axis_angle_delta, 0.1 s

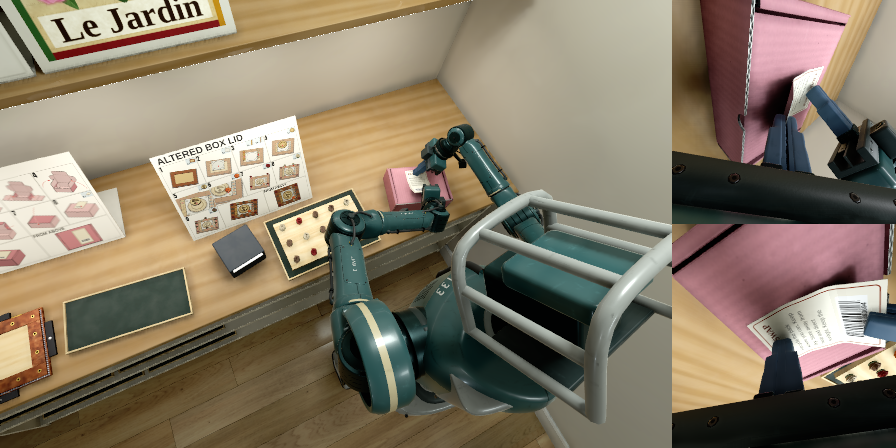R 566 -205 86, 5 35 -94, -92 38 9, 0. L 479 -194 101, 70 -35 -62, 63 -9 77, 0. Base. Camera 61 338 1063, 36 -19 -91, -28 -96 9

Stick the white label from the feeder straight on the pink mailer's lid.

right position: 0.0 0.0 -0.6; rotation: -0.66 0.75 0.01 0.2
left position: 0.0 0.0 0.0; rotation: 0.51 0.86 -0.06 0.2; gripper: 0.0
base: 0.0 0.0 0.0
